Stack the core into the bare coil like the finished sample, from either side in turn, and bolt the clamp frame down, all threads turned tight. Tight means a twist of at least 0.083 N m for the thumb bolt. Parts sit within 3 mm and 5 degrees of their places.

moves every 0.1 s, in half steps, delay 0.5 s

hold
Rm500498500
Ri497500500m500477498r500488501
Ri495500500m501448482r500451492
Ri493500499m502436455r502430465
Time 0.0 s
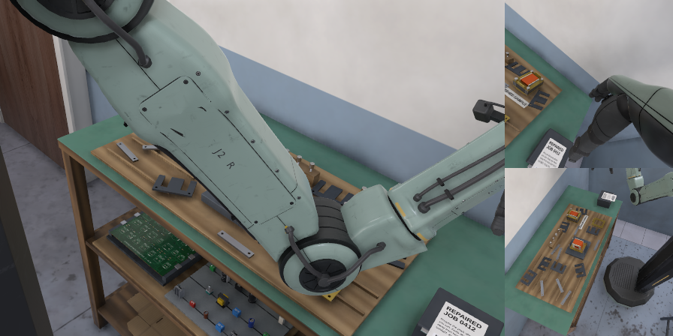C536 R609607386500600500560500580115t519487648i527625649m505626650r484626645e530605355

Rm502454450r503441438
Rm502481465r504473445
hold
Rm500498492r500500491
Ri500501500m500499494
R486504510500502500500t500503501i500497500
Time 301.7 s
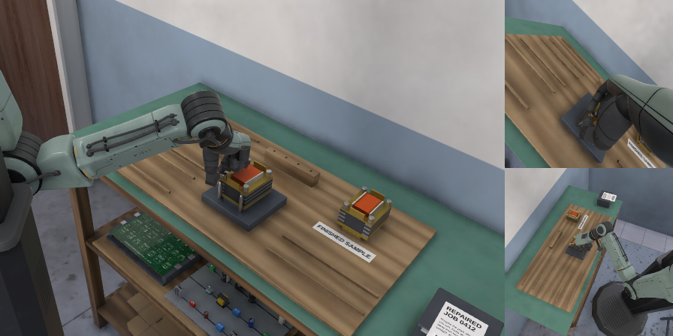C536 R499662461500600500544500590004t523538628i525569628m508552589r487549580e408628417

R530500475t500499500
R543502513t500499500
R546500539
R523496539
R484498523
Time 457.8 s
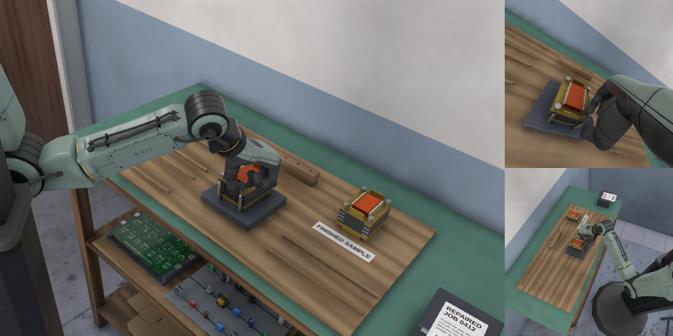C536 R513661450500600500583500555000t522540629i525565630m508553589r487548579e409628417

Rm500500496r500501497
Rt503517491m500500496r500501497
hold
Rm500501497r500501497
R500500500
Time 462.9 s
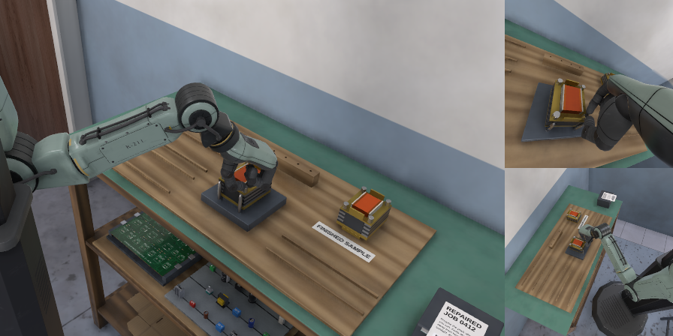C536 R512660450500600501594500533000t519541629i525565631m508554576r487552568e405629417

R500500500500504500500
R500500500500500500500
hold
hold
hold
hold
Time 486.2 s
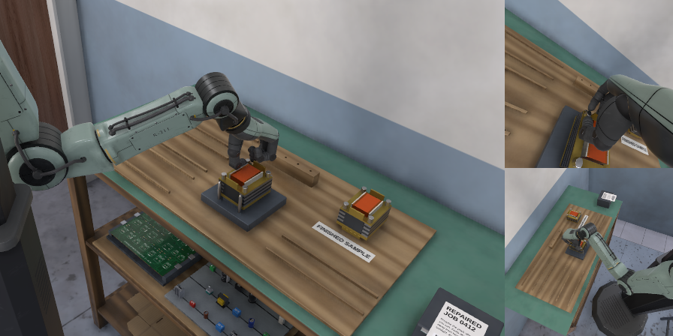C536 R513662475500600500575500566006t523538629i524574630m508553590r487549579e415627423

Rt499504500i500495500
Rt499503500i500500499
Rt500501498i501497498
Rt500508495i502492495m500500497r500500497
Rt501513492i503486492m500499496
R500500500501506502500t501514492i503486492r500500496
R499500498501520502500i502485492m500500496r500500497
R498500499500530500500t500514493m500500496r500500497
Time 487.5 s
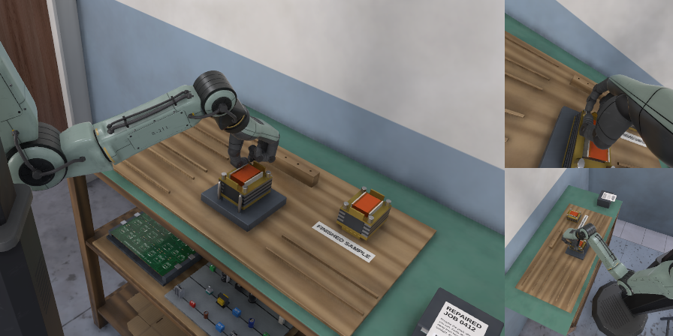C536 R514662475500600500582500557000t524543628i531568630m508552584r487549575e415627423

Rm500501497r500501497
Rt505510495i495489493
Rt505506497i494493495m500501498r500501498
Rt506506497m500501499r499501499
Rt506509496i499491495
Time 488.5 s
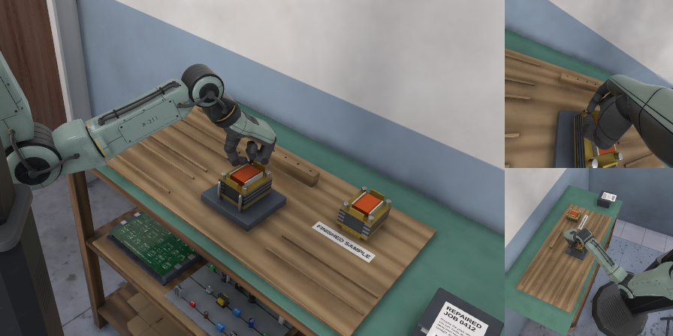C536 R513662475500600500594500533000t522543628i525568630m508554575r486551567e412627424

Ri502485492
R497502503t510515492i499484491
hold
hold
Rt509515492
hold
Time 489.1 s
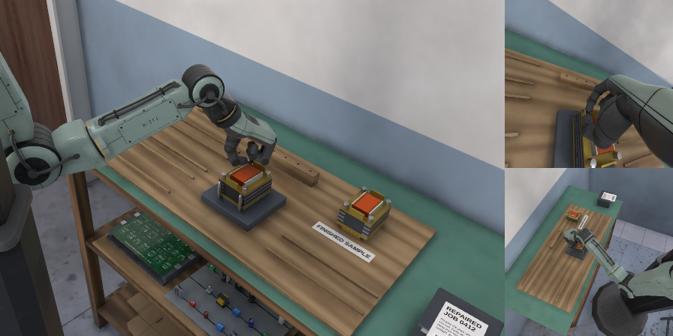C536 R514662474500600501594500533000t524543629i530568631m508554575r486552567e412627424

Rt509515492
hold
hold
hold
hold
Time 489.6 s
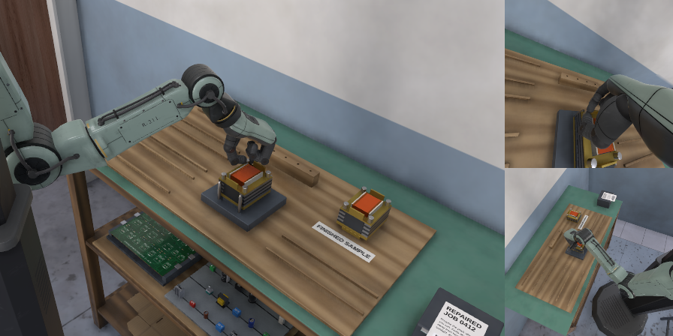C536 R513662475500600501594500533000t527543628i525568631m508554575r486552567e412627424

Rt504508497i501492496
Rt499500500i500499500
Rt500499500i500501500
hold
Rt500498500i500501500
Rt500498500i500501500
Rt500496500i500504500
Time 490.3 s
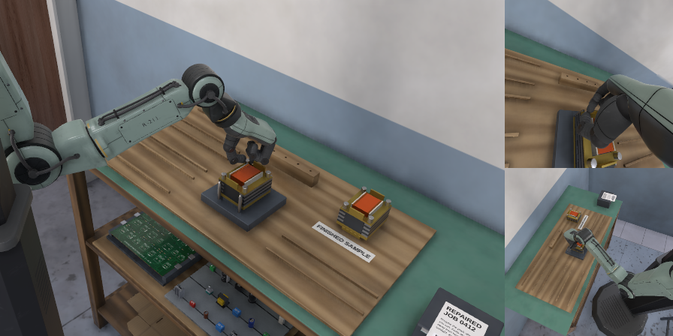C536 R513662475500600501594500533000t530543628i525568631m508554575r486552567e412627424

Rt500497500
Rt500499500i499504500
Rt500501500
R501498502500490500500
R499498504500468500500
R501498504500454500500t499500500m500499502r500499502
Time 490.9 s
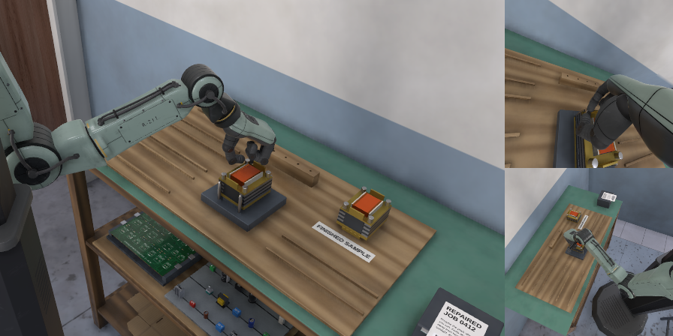C536 R513662475500600501594500533004t530540628i525571631m508554575r486552567e412628424

R502500501500452500500t496500500m500499507r500498506
R502502499502462499500t495499500r501497508
R500500500502482499500t495499501m500500507r501498508
Rm500500507r501499506
Rt498500500m500500506r500500504
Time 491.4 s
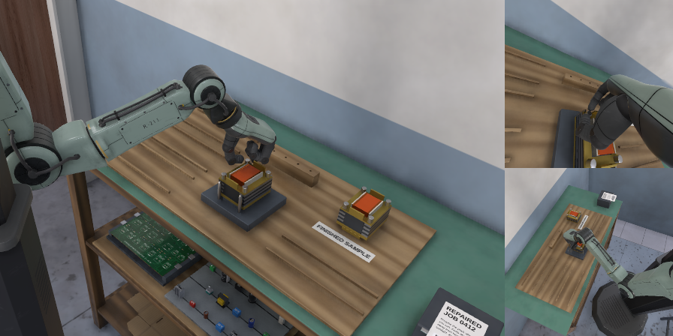C536 R513662475500600500590500544006t530539628i524575631m508554575r486552567e412627423

R500500500m500500504
Rt499500500
R503500497t499500500i500499500
hold
R501500498
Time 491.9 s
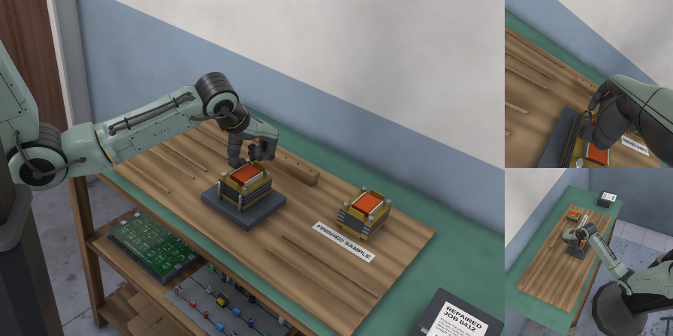C536 R513662476500600501575499566006t524538629i524575631m508553585r487548577e415627423

hold
hold
Rt499501500i500498500
Rt499504500i500495500
Ri500495500
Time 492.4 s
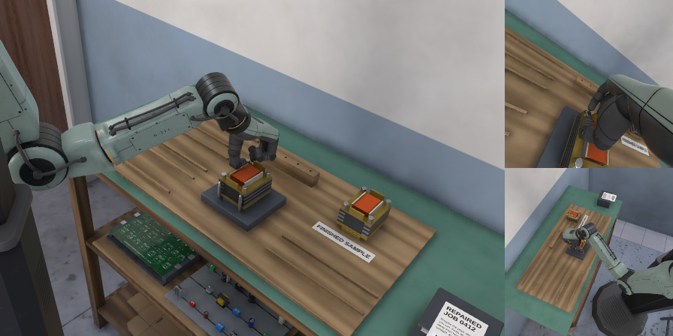C536 R513662475500600501575499566006t523539629i524574631m508553589r487548579e416627423

Rt499504500i500495500
Rt499504499i500500499
hold
Rt499504497i501493497m500500499r500500499
Rt500510495i502487494m500500496r500500497
R502500499500502500500t501514492i503483491r500500496
R499500498500514500500m500500496
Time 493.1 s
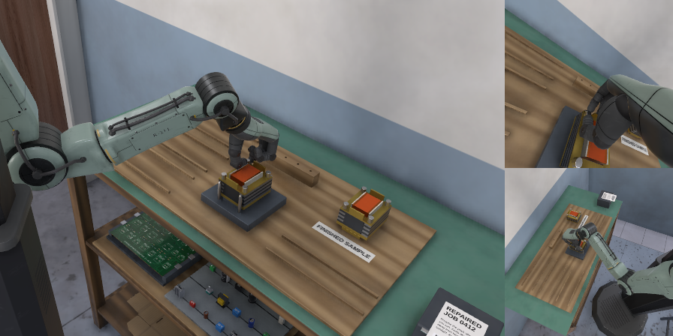C536 R513662475500600501575499566001t523542629i524570632m508553589r487548579e416627423

R498500499500526500500t500515492i501484491m500500496r500500497
R496500499500530500500t500515492m500500496r500500497
R496500499500532500500m500500496r500500497
R499500496500534500500t504514492m500500496r500501497
R499500496501530502500
R499500496500518500500t506514492m500500497r500501497
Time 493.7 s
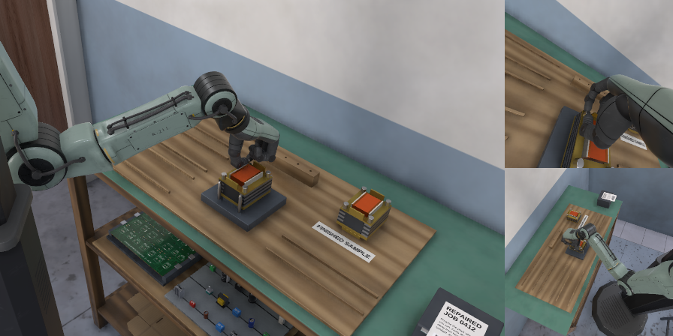C536 R514662475500600501580499559000t524543628i533567631m508553584r487549575e415627423

hold
Ri497484490m500501498r500501498
hold
Rt511514492r500501499
hold
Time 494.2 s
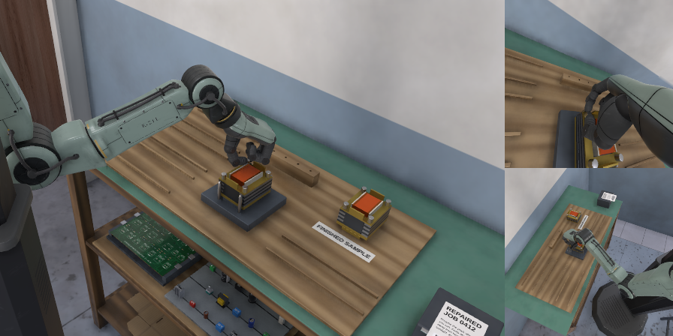C536 R513662475500600501593499535000t520544628i530567631m508553578r487549571e411628423

hold
Rt509514492
hold
Rt508514492
hold
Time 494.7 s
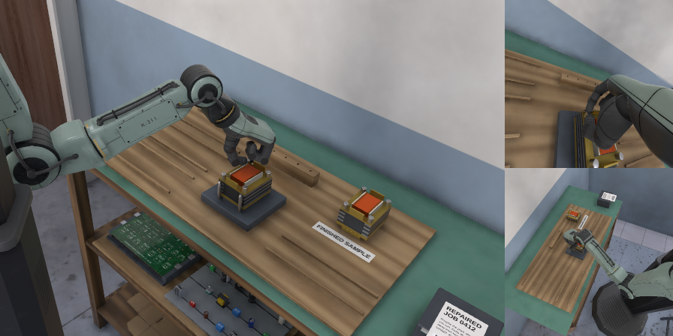C536 R513662475501600501594499533000t522543628i528568631m508554576r487551568e411628423

hold
hold
hold
Rt505507496i500491495
Rt499500500i500499500
Rt499499500i500501500
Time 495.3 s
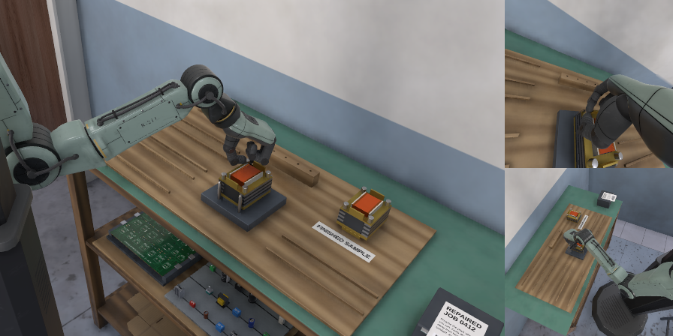C536 R513662475501600501594499533000t527543628i528568631m508554576r487551568e411628423

hold
Rt500499500i500501500
Rt500498500i500501500
Rt500495500i500503499
Rt500496500i500504499
Rt500499500
Rt498501500i498502500m500499505r500499504
R501498502500488500500t497501501m500499507r500498507
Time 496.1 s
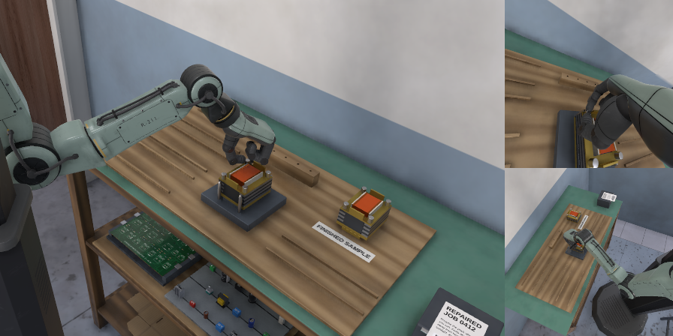C536 R513662475501600501594499533001t527542628i528570632m508554576r487551568e411628423

R499498504498468501500t496500501i498500500m500500507r500497508
R501498504500456500500i498500500m500500507r500499507
R502500501500452500500t498500500m500500506
R502502499500462500500m500499505r500500503
R500502500501482502500
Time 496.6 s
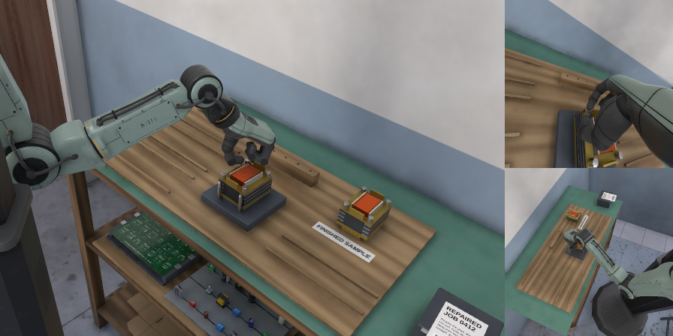C536 R513662475501600501594499533007t527538628i527574631m508553577r487551569e411628423

Rr500500501
hold
hold
R501498498
R503500497
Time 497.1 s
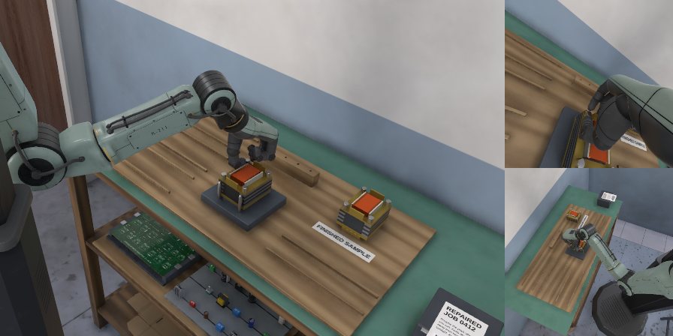C536 R513662475501600500576500565006t523539629i524575631m508553588r487548579e415627423

hold
hold
Rt499501500i500498500
Rt499504500i500495500
Ri500495500
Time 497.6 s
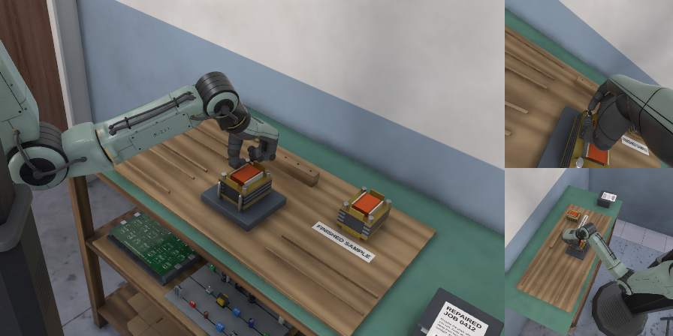C536 R513662475500600500575500566006t523539629i524575631m508552589r487548580e416627423

Rt499504500i500495500
Rt499504500i500499500
Ri500500499
Rt500504497i501494497m500500499r500500499
Rt501510494i503488494m500500496r500500496
R502500499500502500500t501514491i503483490
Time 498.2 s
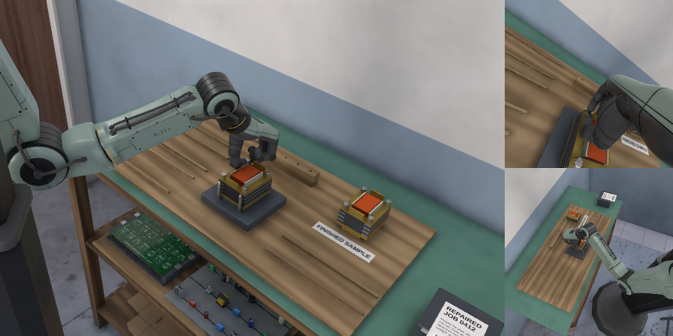C536 R513662475500600500575500566002t523541629i524571631m508552589r487548580e416627423

R499498498500514500500i503485491m500500496r500500496
R498498499502526499500t500514492i500484491m500500496r500500497
R496498499500532500500m500500496r500500497
R498498499500532500500t503514492m500500496r500501497
R500500494500532500500t504514492m500500496r500501497
R500500494500530500500
R498500494498520501500i503485491m500501497r500501497
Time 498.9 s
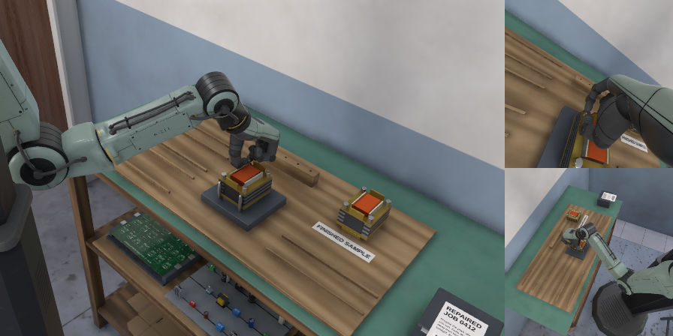C536 R514663475500600500579500562000t524543628i533567630m508552585r487548576e415627423

R499500496
hold
Rt503513493i499486491m500501498r500501498
Rt509510495i498488493
Rt509510495
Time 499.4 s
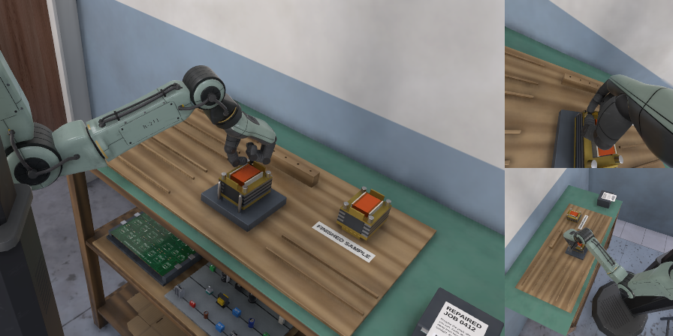C536 R513662475500600501593500536000t521543628i524568631m508552579r487549571e412628423

Rt509510495
R499502496500500500500t508510495
hold
R498502499t507511495
hold
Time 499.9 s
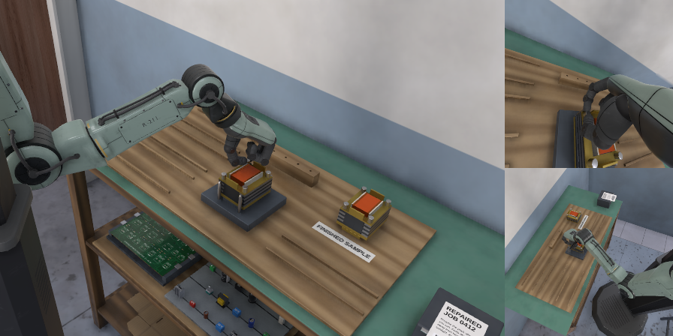C536 R513662475500600500595500533000t523543628i533566631m508554576r487551567e412627424

Rt504508496
Rt504504498
Rt504500500
Rt502501499
Rt499501499
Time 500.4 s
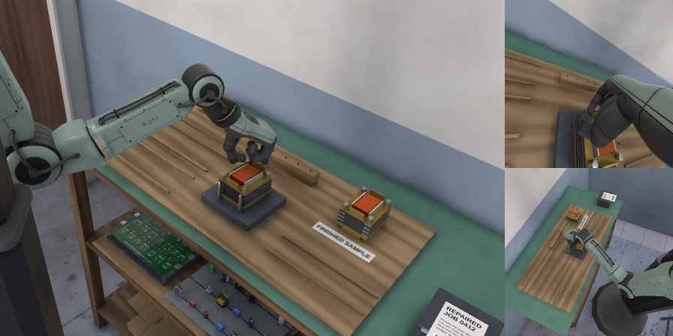C536 R513662475500600500594500533000t534545627i525567631m508554575r487551567e412627424

hold
Rt482492506i499505501m500499510r500498508
Rt484488506i499509501
Rt486485506i499512501
Rt488484504i499507500r500499506
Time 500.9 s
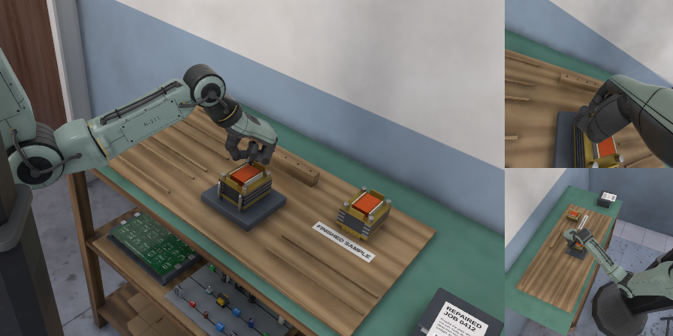C536 R514662475500600500595500533000t540552623i525565630m508554575r487551567e412627424

Rt490486504i500502500m499500505r500499505
Rt497496501i500498500
Rt501502500
Rt502504499m500500501
R498498501500496500500
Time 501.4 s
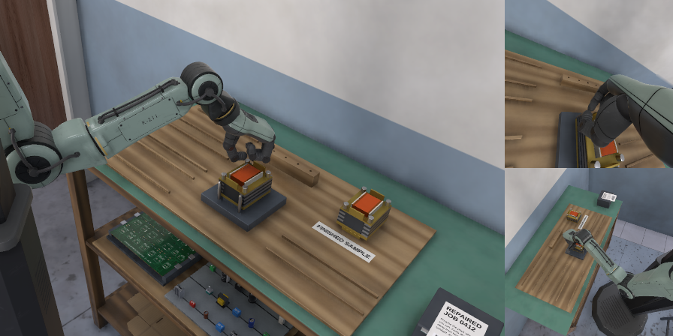C536 R513662476500600500594500533002t527543628i524575631m508553585r487549575e412627424

R501498502500478500500
R501498504500460500500
R501500502500452500500
R501502502502454499500
R501500502502472499500
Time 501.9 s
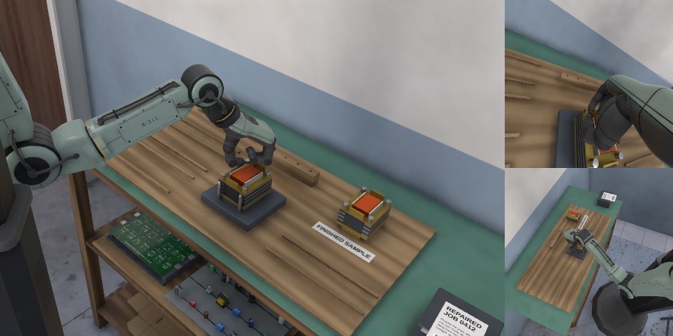C536 R513662475500600500594500533007t522537629i524575631m508553589r487548580e412628424

hold
hold
hold
R501500498
R503500495
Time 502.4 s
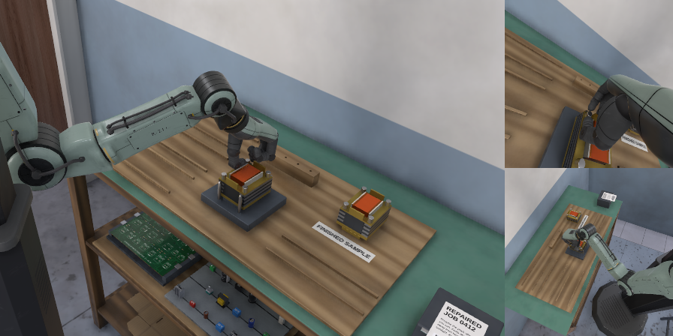C536 R513663476500600500576499565006t522538629i524574631m508553589r487548580e415627423

hold
hold
hold
Rt499501500i500496500
Rt500502500i501495500
Ri501495500
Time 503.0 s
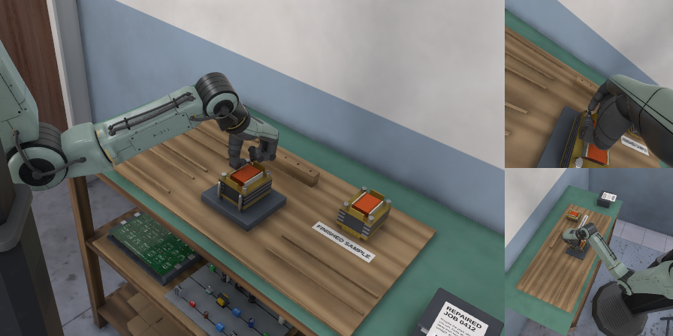C536 R513662475500600501575499566006t523538629i524574631m508553589r487548580e415627423

R502500499t499504500
Ri500500499
Rt499504499
Rt499501499
Rt500505497i501493497m500500499r500500499
Rt500510494i502487494m500500496r500500496
Rt501515492i503484491
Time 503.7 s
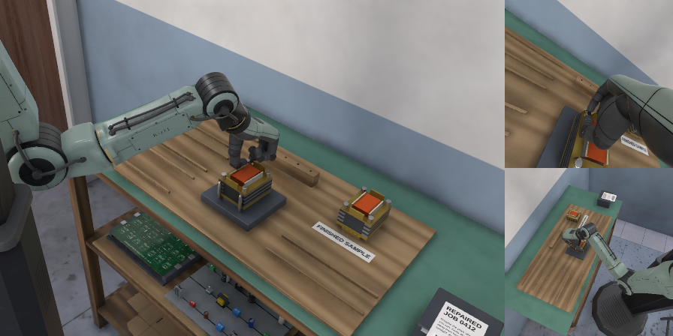C536 R514662475500600501575499566002t523540629i525570631m508553589r487548580e416627423

R499500498500508500500i503486492m500500496r500500496
R499500498500520500500i503486492m500500496r500500497
R498500499501528502500t500514493i501485492m500500496r500500497
R496500499501532502500m500500496r500501497
R496500499500532500500t502515492m500500496r500501497
R498500499500532500500
R498500499500526500500m500500497r500501497
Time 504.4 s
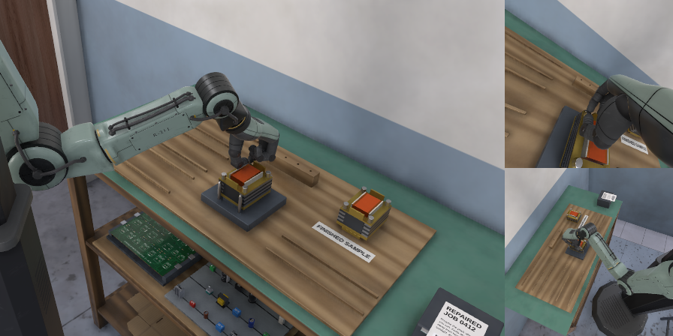C536 R514662475501600500577499563000t524543628i527568630m508553585r487548576e415627423

hold
Rt506514492m500501498r500501498
Rt506513493i494488492m500501498r500501498
Rt506508495i493491494r500501498
Rt510508496
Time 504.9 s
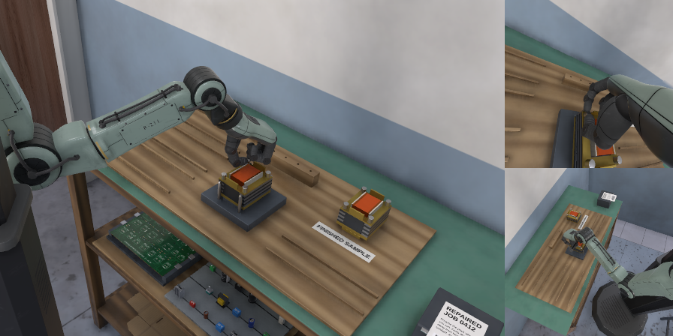C536 R513662475500600501593500538000t521544628i533566630m508553579r487549571e412628423

hold
Rt509509496i502489494
Rt508509495i503488493
hold
Rt506509496i502488493
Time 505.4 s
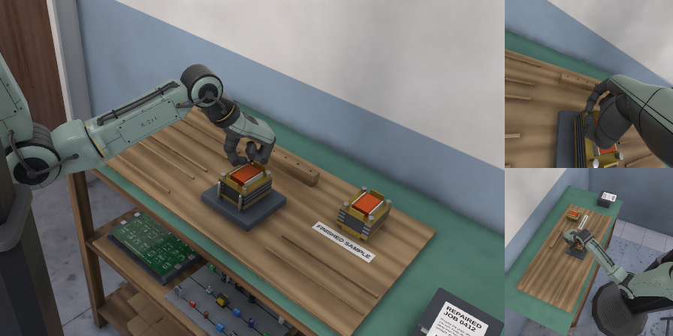C536 R513662475500600501594499533000t521544628i526568631m508554576r487551567e411628423

hold
hold
hold
hold
Rt504504498i501494497
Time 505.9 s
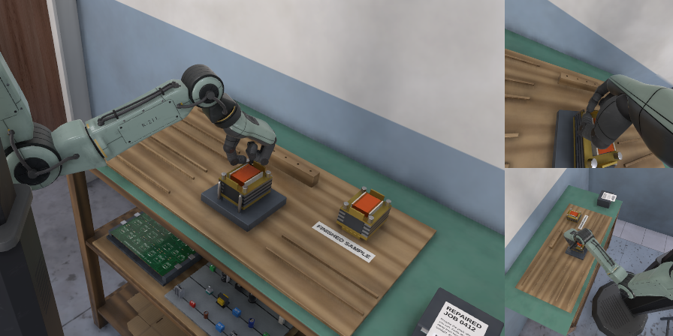C536 R513662474500600501594499533000t527542628i526568631m508554576r487551567e412628423

Rt499500500i500499500
Rt500499500i500501500
R498502499t499499500
Rt500498500i500501500
Rt500498500i500501500
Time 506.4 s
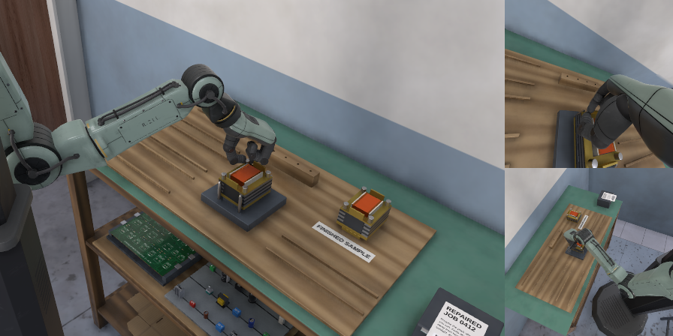C536 R513662475500600501594500533000t529542628i525568630m508554576r487551567e412628424

Rt500497500i500503500
Rt500499500
Ri499503500
hold
R502498499
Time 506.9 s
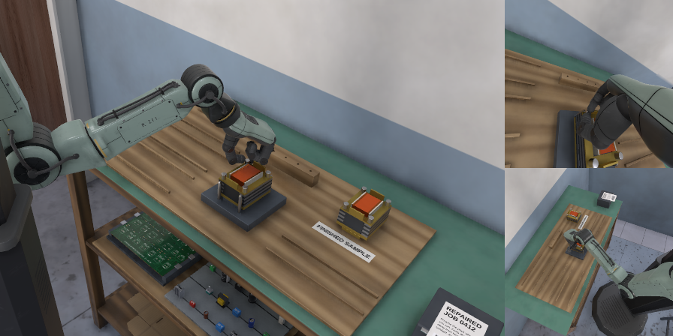C536 R513662475500600501594500533002t529541628i524570630m508554576r487551567e411628424

R502492499
R501482498500498500500
R503468497500494500500
R509466493500482500500m500500501r500500501
R517478487500462500500t498500500i500501500m500499505r500499504
R524490481500448500500t496500500m500498508r500498506
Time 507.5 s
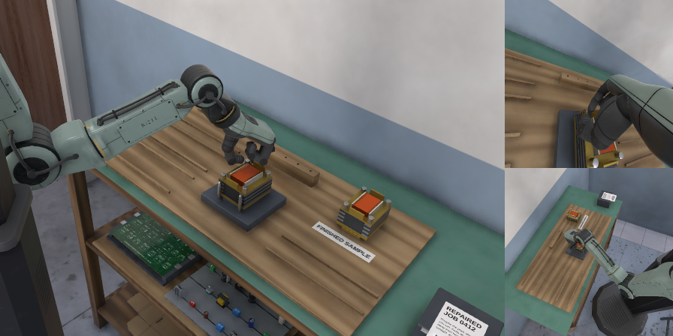C536 R513662475500600501594500533005t529539628i524573630m508554576r487551567e411628423

R529496477500442500500t495500500m500498509r500499508
R529498477500440500500t496499501m500500507r500499507
R529498477501438502500m500501505r500499506
R527502478501438502500m500500503r500499504
R524510483500448500500t499500500m500500502
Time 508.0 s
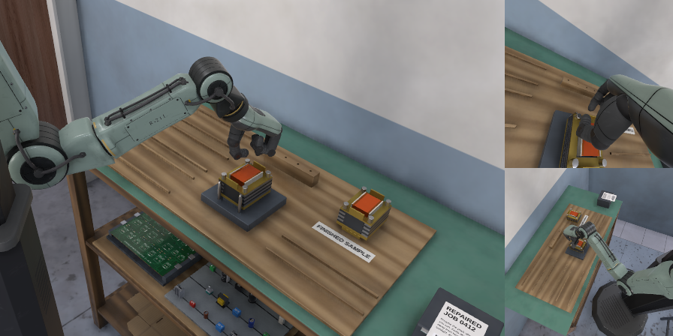C536 R516656473501600500585499552005t528539628i524574630m508553579r487550569e415627424

R517520487500464500500
R509526493500482500500m500501501
R501526498
R498520501500500500500
R498512501
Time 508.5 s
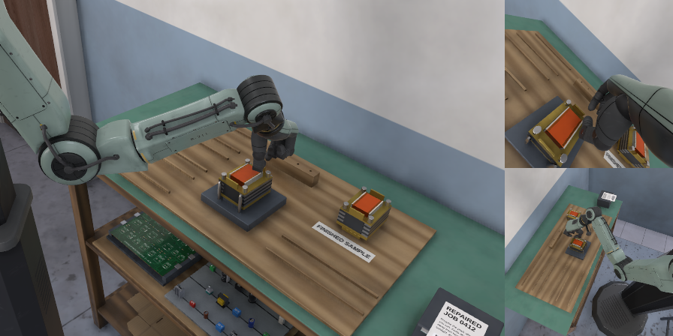C536 R524656466500600500542500591006t523539629i524575630m508552588r487548579e432622422

R500506500
hold
hold
hold
R502500499
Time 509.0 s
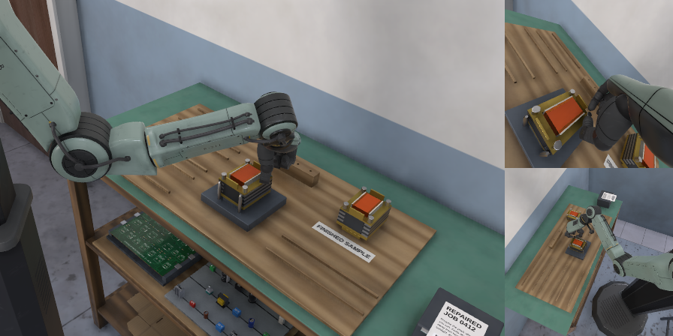C536 R525662465500600501531500595006t522539629i524575630m508553589r487548579e437619421

R504500499
R504498499
hold
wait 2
Rt500503500i500497500
Rt500504500i500495500
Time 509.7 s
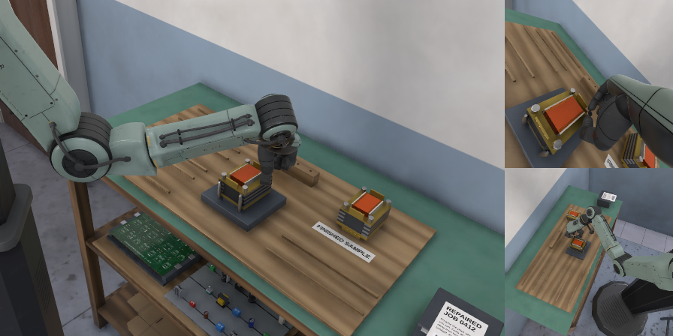C536 R526663465500600501531500595006t522539629i524575630m508553589r487548579e437619421

Rt500504500
Rt500503500i501495500
Rt500498500i501495500
Rt501503497i501495497m500500499r500500499
Rt501510494i501491494m500500496r500500497
Rt502516492i503487491r500500496
